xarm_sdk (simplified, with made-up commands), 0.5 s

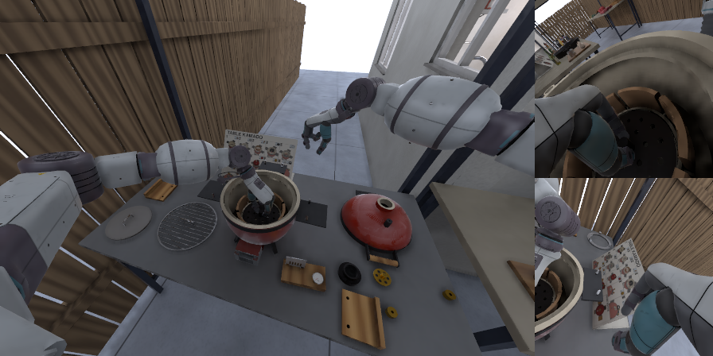R 820 21 359, 0 0 -100, 50 87 1, 17, tips 21 32 153, 23 84 155, 9 54 93. L 632 182 130, 0 1 -100, 24 97 1, 4, tips 23 -41 153, 25 -75 155, 9 -56 79. Base. Head 16 41. Camera 186 24 733, 72 21 -66, 28 -96 0
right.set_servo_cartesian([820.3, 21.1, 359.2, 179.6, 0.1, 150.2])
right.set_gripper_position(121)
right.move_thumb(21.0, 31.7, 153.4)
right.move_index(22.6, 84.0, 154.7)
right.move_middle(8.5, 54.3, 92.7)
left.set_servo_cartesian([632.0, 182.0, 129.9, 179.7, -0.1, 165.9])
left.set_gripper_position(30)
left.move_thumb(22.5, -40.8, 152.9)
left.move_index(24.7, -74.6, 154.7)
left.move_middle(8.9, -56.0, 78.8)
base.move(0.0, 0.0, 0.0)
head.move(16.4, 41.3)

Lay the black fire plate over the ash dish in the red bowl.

right.set_servo_cartesian([819.6, 20.9, 359.6, 179.6, 0.1, 150.2])
right.move_thumb(20.9, 32.0, 153.1)
right.move_index(22.6, 83.6, 153.9)
right.move_middle(8.5, 54.2, 92.6)
left.set_servo_cartesian([631.1, 181.9, 125.4, 179.6, -0.1, 165.9])
left.set_gripper_position(0)
left.move_thumb(26.3, -62.6, 145.6)
left.move_index(27.6, -53.2, 145.9)
left.move_middle(8.9, -56.2, 78.8)
base.move(0.0, 0.1, 0.0)
